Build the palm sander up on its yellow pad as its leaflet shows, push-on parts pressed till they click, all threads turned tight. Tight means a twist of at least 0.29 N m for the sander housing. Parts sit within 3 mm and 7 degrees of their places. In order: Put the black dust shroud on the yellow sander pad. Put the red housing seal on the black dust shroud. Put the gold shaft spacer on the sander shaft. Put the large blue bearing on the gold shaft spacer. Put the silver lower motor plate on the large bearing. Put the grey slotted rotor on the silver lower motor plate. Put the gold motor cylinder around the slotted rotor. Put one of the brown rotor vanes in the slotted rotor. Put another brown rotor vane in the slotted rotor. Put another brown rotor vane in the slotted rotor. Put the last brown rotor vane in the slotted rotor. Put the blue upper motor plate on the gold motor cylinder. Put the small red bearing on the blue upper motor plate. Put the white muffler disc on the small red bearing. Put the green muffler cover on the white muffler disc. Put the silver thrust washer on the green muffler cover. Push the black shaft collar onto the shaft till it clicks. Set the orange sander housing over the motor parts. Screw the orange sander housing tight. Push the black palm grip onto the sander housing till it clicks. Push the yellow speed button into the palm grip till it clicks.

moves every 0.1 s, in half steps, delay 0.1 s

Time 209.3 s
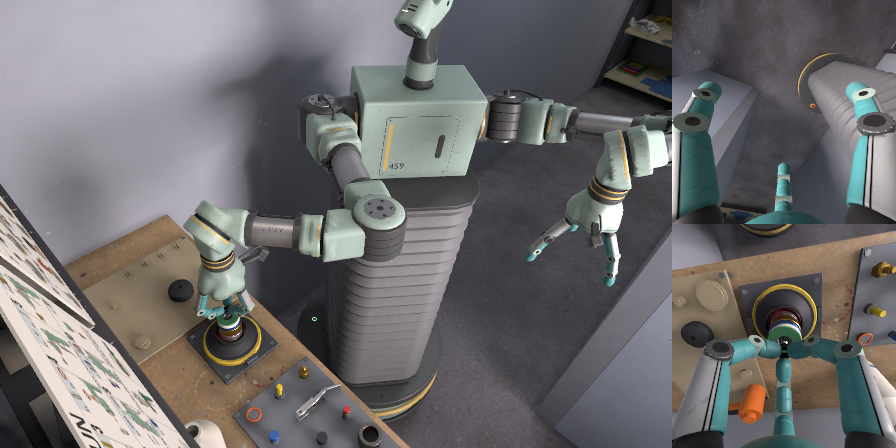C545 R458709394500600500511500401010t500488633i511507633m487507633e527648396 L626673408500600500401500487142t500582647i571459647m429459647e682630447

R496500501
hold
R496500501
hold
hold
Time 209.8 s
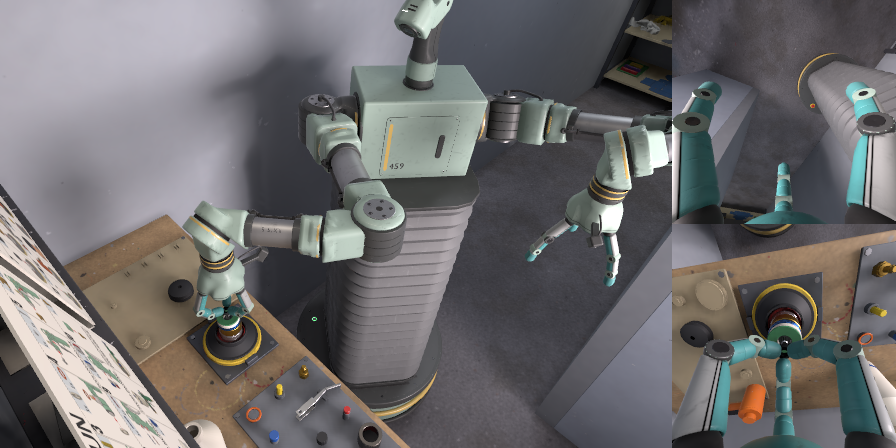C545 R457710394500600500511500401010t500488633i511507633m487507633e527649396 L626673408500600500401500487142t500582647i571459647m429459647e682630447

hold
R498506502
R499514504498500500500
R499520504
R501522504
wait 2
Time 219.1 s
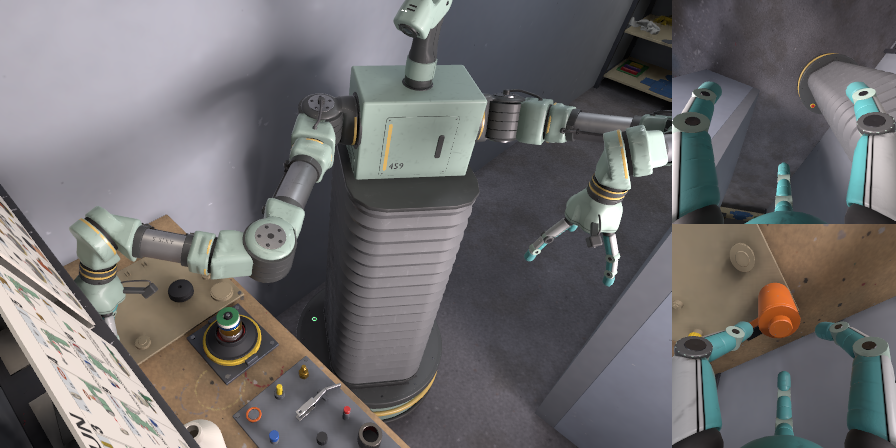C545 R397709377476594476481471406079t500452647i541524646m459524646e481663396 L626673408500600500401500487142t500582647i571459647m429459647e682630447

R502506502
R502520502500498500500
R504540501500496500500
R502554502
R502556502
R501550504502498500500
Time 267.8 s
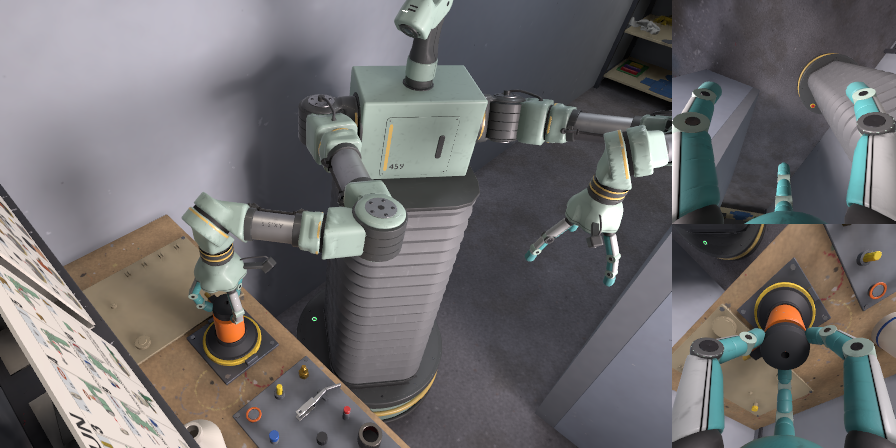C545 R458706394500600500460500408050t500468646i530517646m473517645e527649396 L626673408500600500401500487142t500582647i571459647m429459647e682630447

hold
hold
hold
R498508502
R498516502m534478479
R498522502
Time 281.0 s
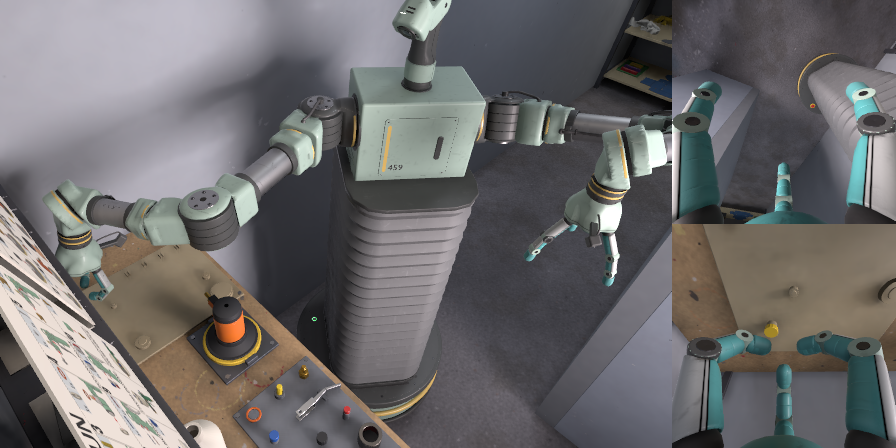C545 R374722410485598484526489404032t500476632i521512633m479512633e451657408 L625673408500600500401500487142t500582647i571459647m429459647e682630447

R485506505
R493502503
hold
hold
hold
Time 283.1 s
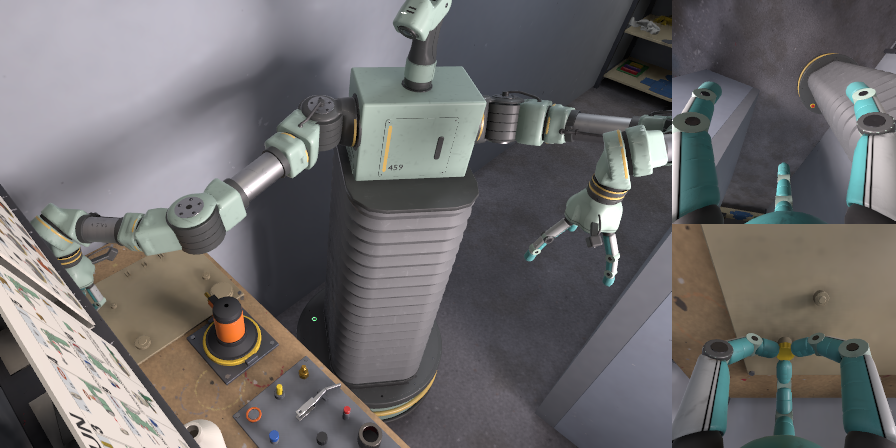C545 R371734411491599491525494403018t500483633i516509633m485508633e445666413 L626673408500600500401500487142t500582647i571459647m429459647e682630447

Ri496498497m504498497
Rt500502499i496498498m504498498
Rt500503499m505498498
Ri495497497m505497497
Ri494497497m506497497
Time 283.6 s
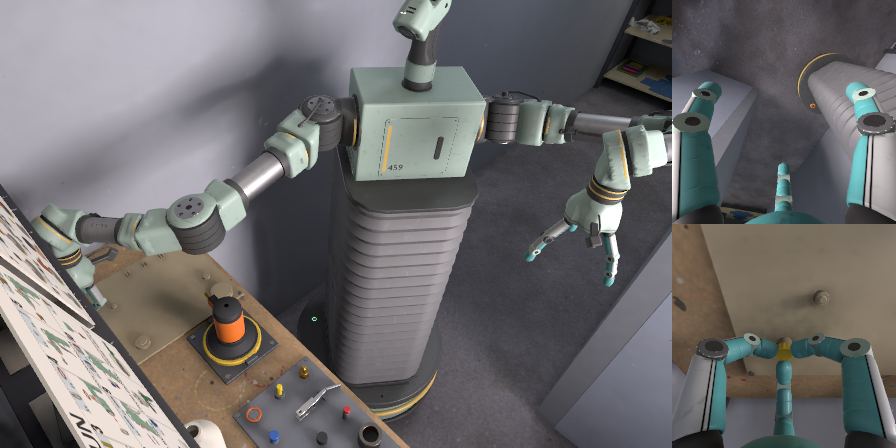C545 R371734410491599491525494403017t500484631i515508632m486508632e445666413 L626673408500600500401500487142t500582647i571459647m429459647e682630447

hold
Rt500503498m506497496
R503494504495500505500
R503488504488500512500
R503470504485500515500t500504498e526472477
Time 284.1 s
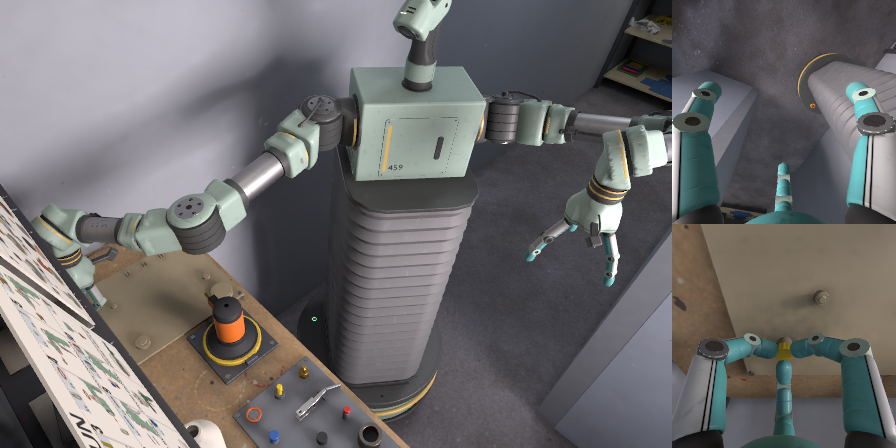C545 R371734410490599490525493404016t500484632i515508632m486508632e446665412 L625673408500600500401500487142t500582647i571459647m429459647e682630447

R505444503488500512500i493497496m507496496e519460480
R507416503493500507500e515444483
R511390502e517428482
R528382497
R554382494502500498500
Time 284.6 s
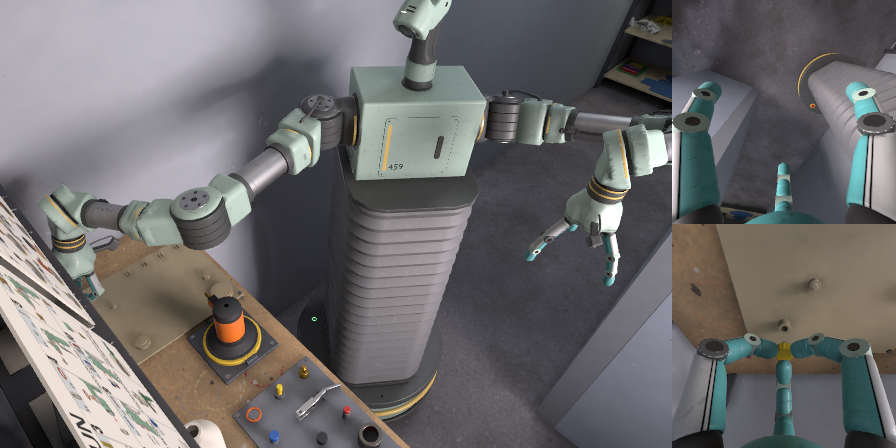C545 R372721410483597484526488404016t500484632i514508632m486508632e451653408 L626673408500600500401500487142t500582647i571459647m429459647e682630447

R583398486503500495500
R606422482505500495500
R622442479507500493500
R630456475507500493500
R632462477507500493500
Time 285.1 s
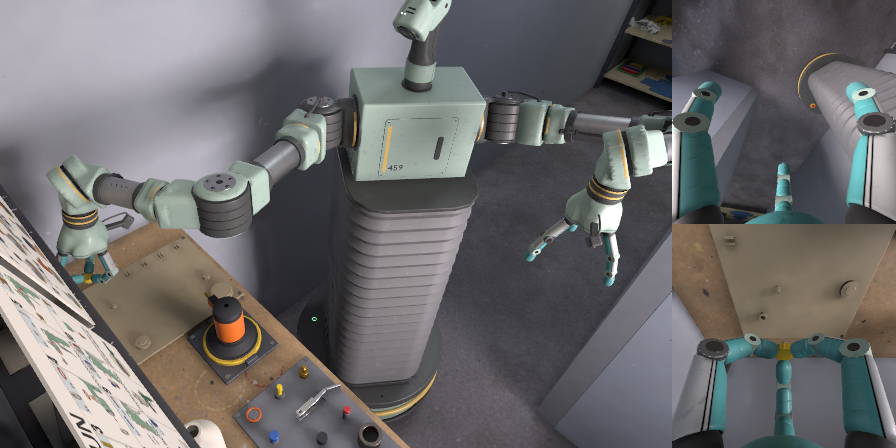C545 R390703407486598486526490404016t500484632i514508632m486508632e468641399 L626673408500600500401500487142t500582647i571459647m429459647e682630447

R634466476507500493500
R634466476508500490500
R634466476508500490500e623472483
R634466476509500492500e624472490
R634466476507500493500e628472498
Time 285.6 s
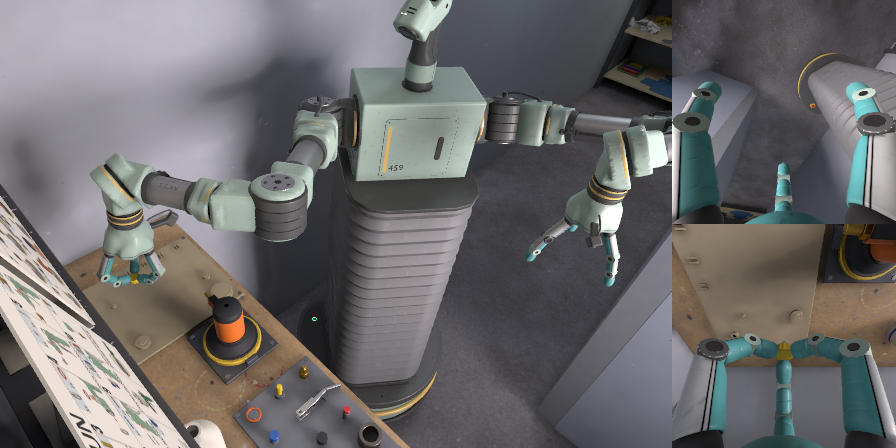C545 R417696402491599491525494404016t500484632i514508632m486508632e493635395 L626673408500600500401500487142t500582647i571459647m429459647e682630447

R632466475507500493500
R632466475507500493500m508497495
R632468477506500491500
R632470477506500491500
R612494480507500493500
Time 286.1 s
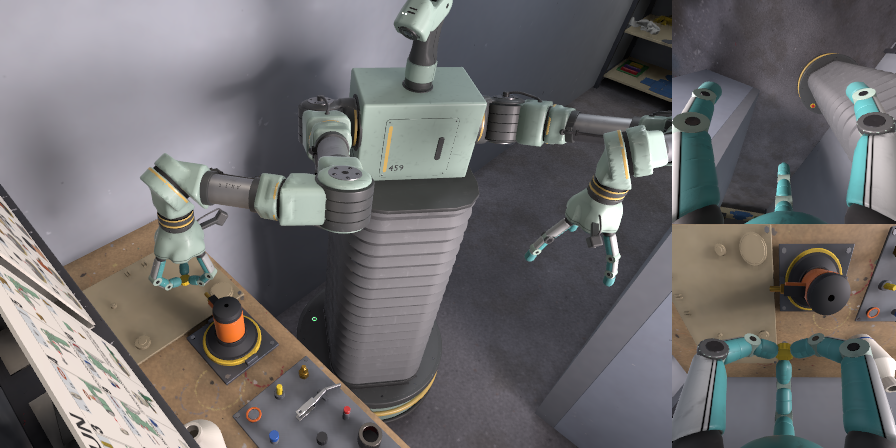C545 R444690397495600496525497403016t500484632i514508632m486508632e519631397 L626673408500600500401500487142t500582647i571459647m429459647e682630447

R579534487505500495500
R546560493
R518560499
R504540499
R498520502e502514498
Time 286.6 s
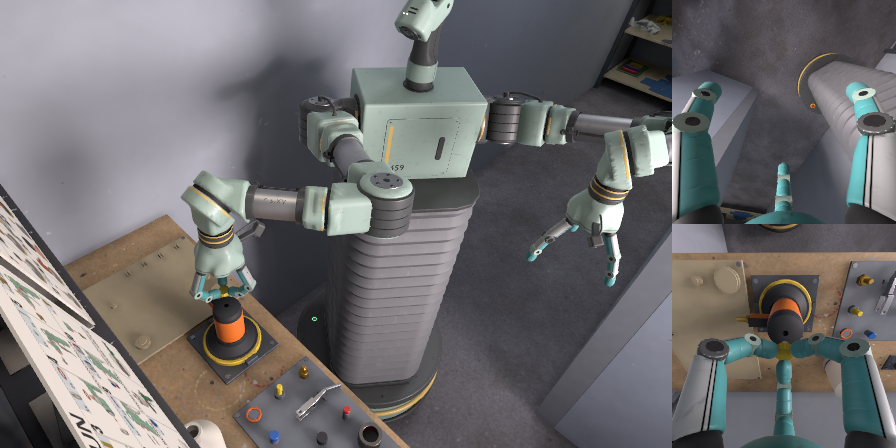C545 R458697394498600499525499403016t500484632i514508632m486508632e529639398 L626673408500600500401500487142t500582647i571459647m429459647e682630447

R498508502
Rt500503499m508496494
hold
hold
hold
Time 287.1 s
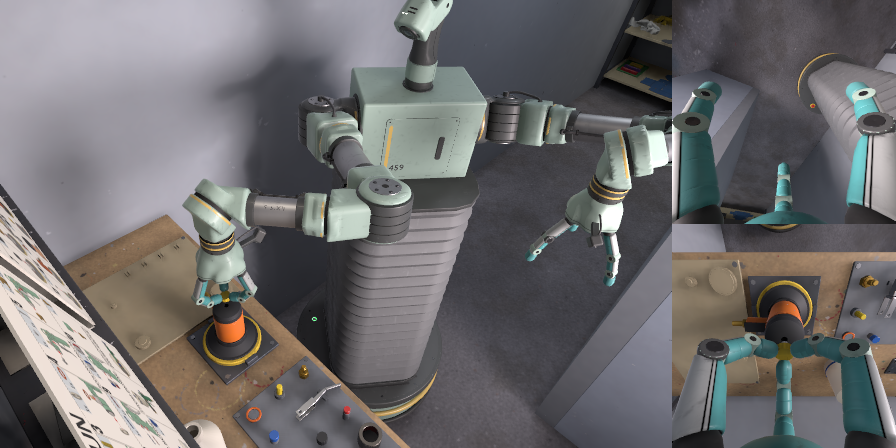C545 R458699394498600498525499403016t500484632i515508632m486508632e528639398 L626673408500600500401500487142t500582647i571459647m429459647e682630447

R498498502
hold
R496498503
hold
R496500501
R496500503
hold
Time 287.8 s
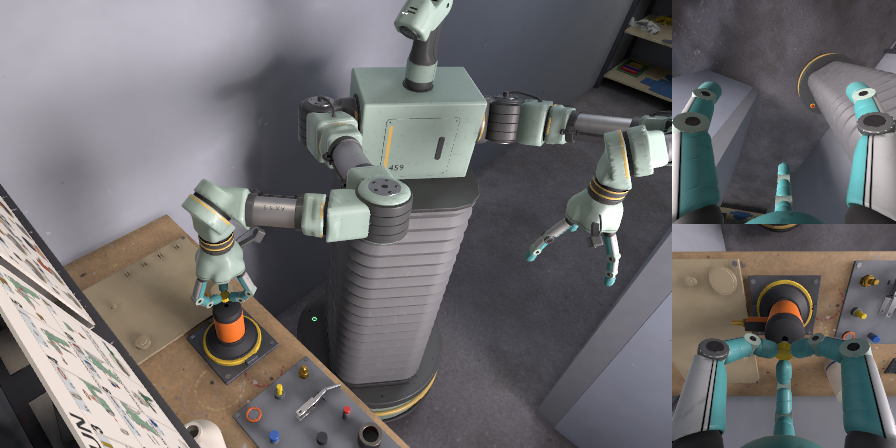C545 R458699394498600498525499403016t500484632i515508632m486508632e528639398 L626673408500600500401500487142t500582647i571459647m429459647e682630447

hold
R498498502
R500498502497500505500
R500500502490500514500
R503502504486500521500
R503504504483500526500
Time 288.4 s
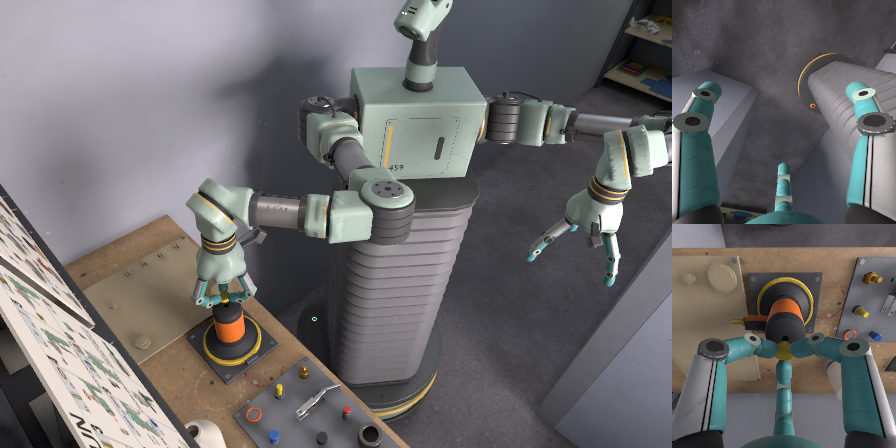C545 R457699394492600494525497403016t500484632i515508632m486508632e531642398 L626673408500600500401500487142t500582647i571459647m429459647e682630447

R503508504484500523500
R501514504
R498520502
R498522502
R498518500
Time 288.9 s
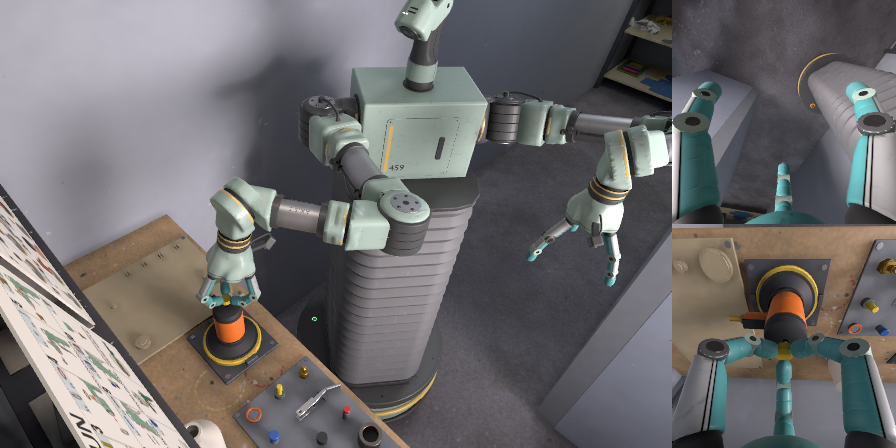C545 R458703394482598488526492404016t500484632i515508632m486508632e537649400 L626673408500600500401500487142t500582647i571459647m429459647e682630447

R498510502
hold
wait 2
R498502502
R498506502
R498508502
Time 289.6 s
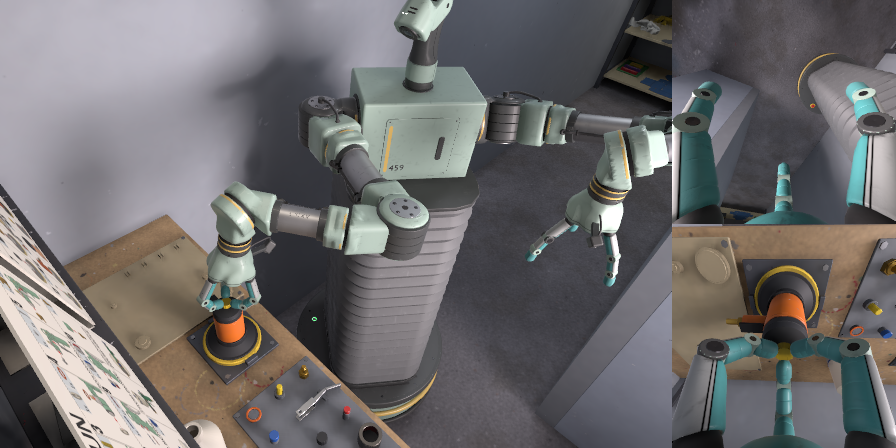C545 R458704394482598488526492404016t500484632i515508632m486508632e537651400 L626673408500600500401500487142t500582647i571459647m429459647e682630447

R498508502
hold
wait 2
R499502504
R499500504
R499496504
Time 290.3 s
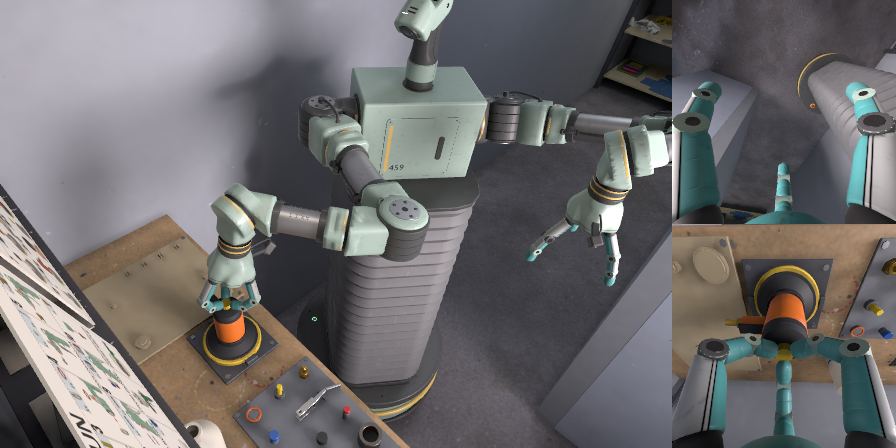C545 R458705394482598487526492404016t500484632i514508632m486508632e537652400 L626673408500600500401500487142t500582647i571459647m429459647e682630447

R499494504
R499492504
hold
R498492502
Rm509497494
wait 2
R498496502
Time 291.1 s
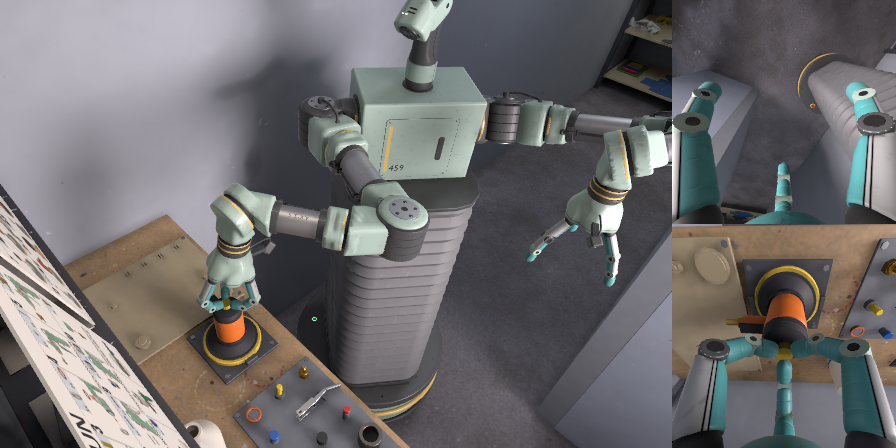C545 R458704394482598488526493404016t500484632i515508632m486508632e537651400 L626673408500600500401500487142t500582647i571459647m429459647e682630447

Rt500502499i495497496m506497495
R498498502t500501500i498499499m502499499
Rt500499500i501500500m499500500
Rt500498500i502501500m498501500
Rt500496500i503502500m496502500
Rt500495500i504503500m495503500
Ri503502500
Rt500497500
hold
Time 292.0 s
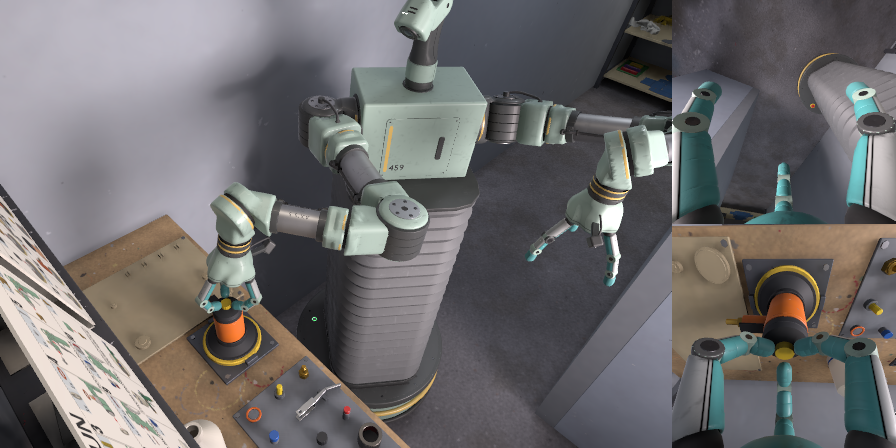C545 R458704394482598488526492404027t500479632i519511633m481511632e537651400 L626673408500600500401500487142t500582647i571459647m429459647e682630447

Rm499500500
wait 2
R498488502
R499474504
R502446508
R505424517t500496500i504502500m497502500e512430510
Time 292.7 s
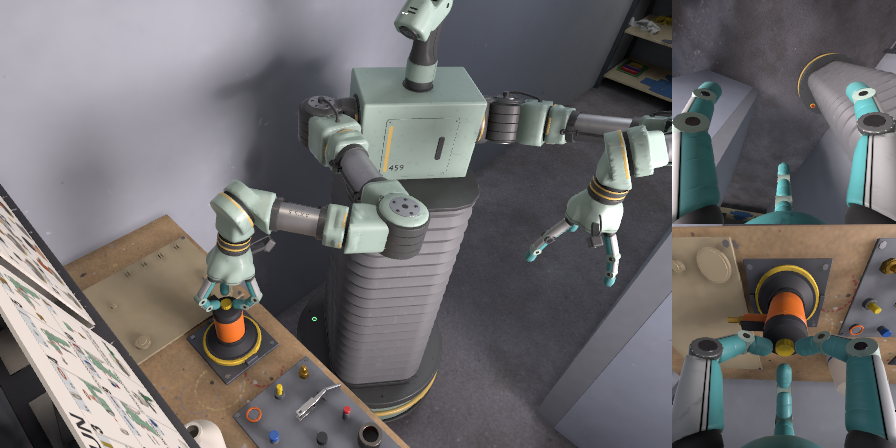C545 R458701394482598488526492404029t500478632i519511633m480511633e537648400 L626673408500600500401500487142t500582647i571459647m429459647e682630447

R514416540t500489502i511506503m489506503
R523420567t500486508i518510513m482510513
R531438590t500475514i522513514m478513514e523476514
R538454603t500476511i521512509m479512509e519520504
R538468605t500482506i514508503m486508503e514538497
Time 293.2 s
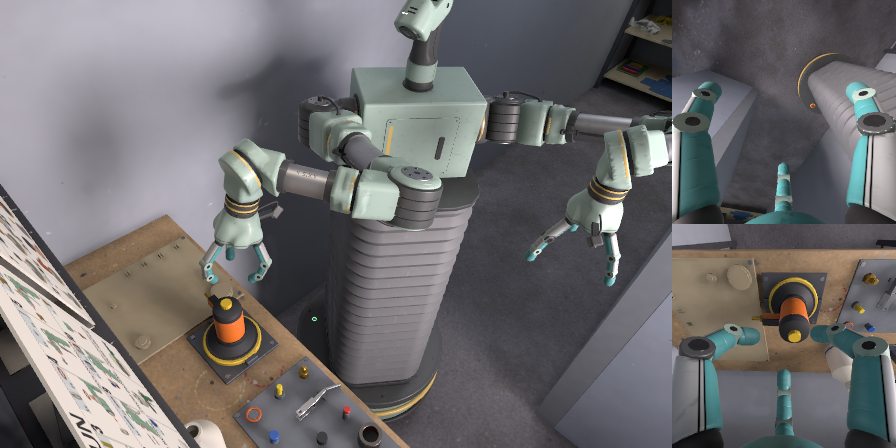C545 R463687407482598487526492404081t500452645i542524646m458524646e541637403 L626673408500600500401500487142t500582647i571459647m429459647e682630447

R534476593e506526497
R523484565
Rt500497499
Rt500498500
hold
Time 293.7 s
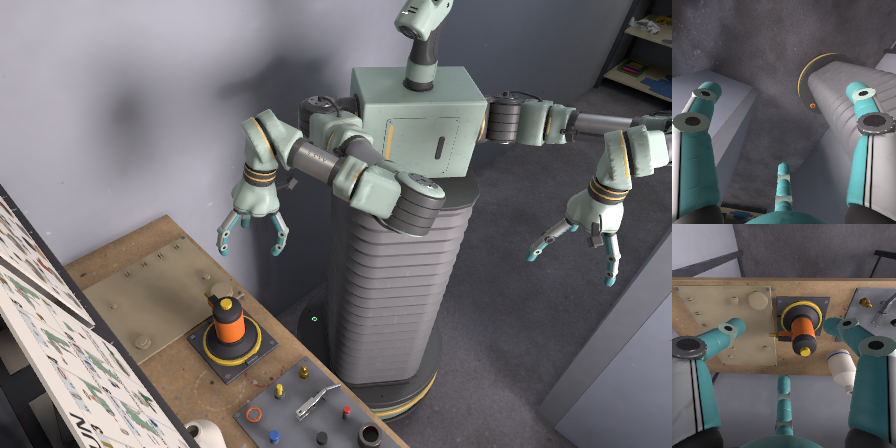C545 R467684419482598487526492404098t500443646i550529647m450528647e541639403 L626673408500600500401500487142t500582647i571459647m429459647e682630447

hold
R498500502
hold
hold
hold
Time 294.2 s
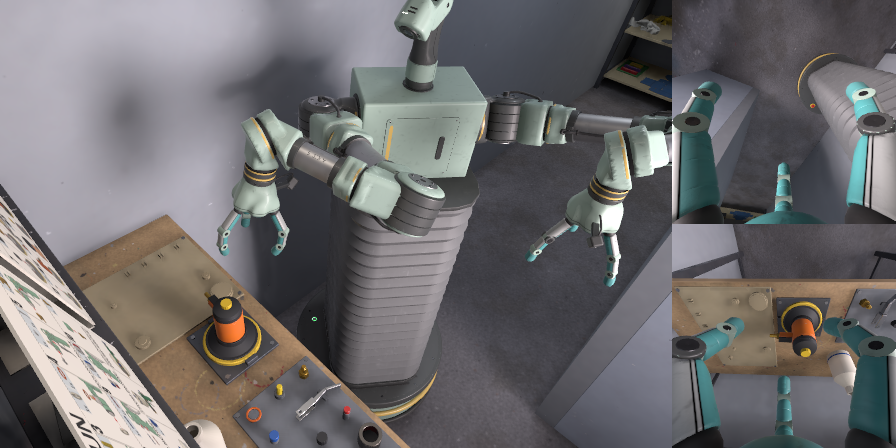C545 R467684419482598488526492404099t500442647i550529647m450528647e541639403 L626673408500600500401500487142t500582647i571459647m429459647e682630447

hold
hold
hold
hold
hold
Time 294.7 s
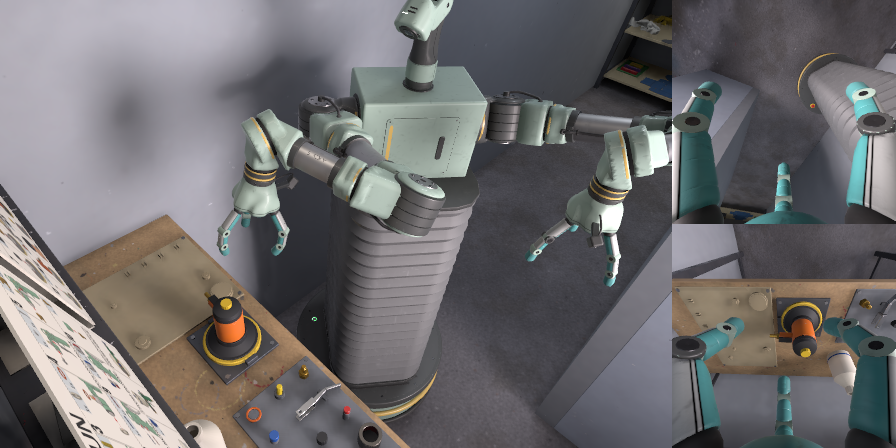C545 R468684419482598488526492404099t500442647i550529647m450528647e541639403 L626673408500600500401500487142t500582647i571459647m429459647e682630447

done
